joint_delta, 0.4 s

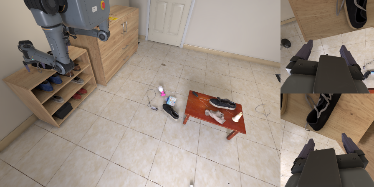R joints -2 3 -9 103 -8 -88 -13, 465 -191 748, 24 0 -97, 48 -87 12, 94. L joints 0 2 -5 102 -29 -87 4, 466 189 747, 24 0 -97, -49 -87 -12, 94. Torso joints 407. Base. Camera -593 796 1405, 19 -67 -72, -95 -30 3

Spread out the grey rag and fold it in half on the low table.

R498500500502500500500500 L499500499501500500501500 B432518539
